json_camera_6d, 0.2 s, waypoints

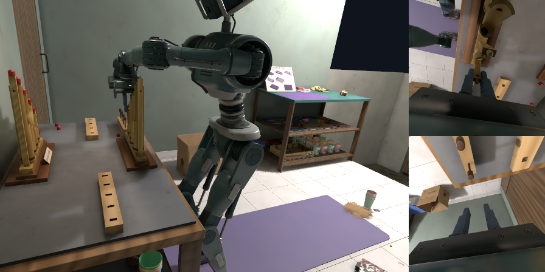R -452 -216 1399, -29 58 76, -91 8 -40, 31. L -323 -116 1126, -7 94 33, -91 8 -41, 15. Base. Camera 456, 8 -94 -33
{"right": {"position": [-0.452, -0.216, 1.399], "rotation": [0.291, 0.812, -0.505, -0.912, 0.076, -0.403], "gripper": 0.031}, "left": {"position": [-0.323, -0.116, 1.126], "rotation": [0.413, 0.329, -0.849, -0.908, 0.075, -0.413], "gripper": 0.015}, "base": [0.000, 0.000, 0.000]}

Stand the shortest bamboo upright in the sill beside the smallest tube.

{"right": {"position": [-0.452, -0.216, 1.399], "rotation": [0.291, 0.812, -0.505, -0.912, 0.076, -0.403], "gripper": 0.031}, "left": {"position": [-0.324, -0.111, 1.128], "rotation": [0.413, 0.329, -0.849, -0.908, 0.075, -0.413], "gripper": 0.000}, "base": [0.000, 0.000, 0.000]}
